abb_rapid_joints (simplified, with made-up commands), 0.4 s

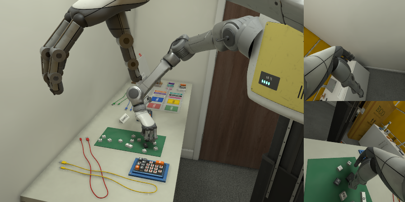R joints -15 73 -31 79 -60 61 49, 253 -514 42, 0 -1 -100, -13 99 -1, 15, tips 16 28 123, 18 73 124, 7 47 80, -11 43 71. L joints 90 42 -59 106 64 -97 78, 674 35 577, 0 0 -100, -100 0 0, 104, tips 9 10 133, 25 -112 135, 6 -113 135, -11 -113 131. Torso joints 883. Base. Camera 784 388 697, -47 -79 -39, -87 48 7
T_ROB_R: MoveAbsJ [-15.4,73.3,-31.3,79.4,-60.5,60.7,48.6], v10, fine, tool0;
T_ROB_R: g_MoveTo 15.5;
T_ROB_R: Set_thumb [16.0,28.2,122.6];
T_ROB_R: Set_index [17.8,73.2,123.7];
T_ROB_R: Set_middle [6.6,46.7,80.1];
T_ROB_R: Set_ring [-11.0,43.3,71.1];
T_ROB_L: MoveAbsJ [89.7,41.8,-58.8,106.4,64.0,-97.0,78.3], v10, fine, tool0;
T_ROB_L: g_MoveTo 103.7;
T_ROB_L: Set_thumb [8.8,9.9,133.1];
T_ROB_L: Set_index [24.9,-112.4,134.9];
T_ROB_L: Set_middle [6.5,-112.6,135.3];
T_ROB_L: Set_ring [-11.3,-113.2,131.3];
Set_torso [883.2];
Set_base [0.0,0.0,0.0];

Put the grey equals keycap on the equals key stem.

T_ROB_R: MoveAbsJ [-20.9,71.5,-28.0,72.6,-54.1,58.9,44.6], v150, fine, tool0;
T_ROB_R: g_MoveTo 15.7;
T_ROB_R: Set_thumb [16.0,28.0,122.8];
T_ROB_R: Set_middle [6.6,46.7,80.2];
T_ROB_R: Set_ring [-11.0,43.8,70.9];
T_ROB_L: MoveAbsJ [89.7,41.8,-58.8,106.3,63.9,-97.0,78.2], v10, fine, tool0;
Set_base [0.2,0.0,0.0];
